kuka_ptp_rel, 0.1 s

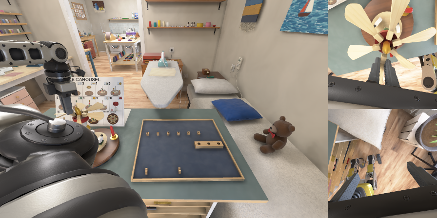R joints 161 65 -120 108 128 -115 44, 300 -320 454, 0 0 -100, 0 -100 0, 110. L joints 61 133 -75 97 105 -90 162, 77 624 254, -16 -3 -99, 29 -96 -1, 11. Torso joints 416. Base. Head 50 34. Camera 97 68 537, 53 63 -56, 77 -64 0

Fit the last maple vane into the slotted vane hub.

L: PTP_REL {A1 0.06, A2 -0.01, A3 -0.20, A4 0.09, A5 -0.06, A6 0.17, A7 0.05}
L: GRIP(0.0)
